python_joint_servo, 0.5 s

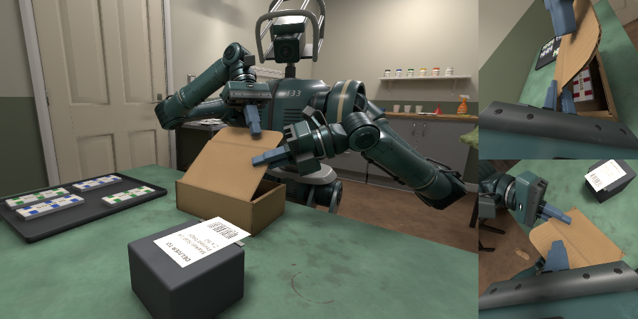R joints 83 8 -58 108 -107 94 31, 399 97 993, 28 48 -83, 87 -49 1, 0. L joints 25 51 -14 122 -86 57 -82, 453 144 930, 41 -83 -37, -64 2 -77, 7. Torso joints 259. Base. Camera 913 427 1070, -78 -57 -24, -59 81 2
right.servo_j([1.454, 0.145, -1.013, 1.881, -1.873, 1.641, 0.544])
right.gripper.move(0.000)
left.servo_j([0.432, 0.896, -0.241, 2.130, -1.507, 0.994, -1.426])
left.gripper.move(0.007)
torso.move(0.259)
base.move(0.000, 0.000, 0.000)

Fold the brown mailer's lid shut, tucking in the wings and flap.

right.servo_j([1.333, 0.192, -1.102, 1.948, -1.981, 1.557, 0.537])
left.servo_j([0.395, 0.897, -0.226, 2.142, -1.515, 0.964, -1.455])
left.gripper.move(0.000)
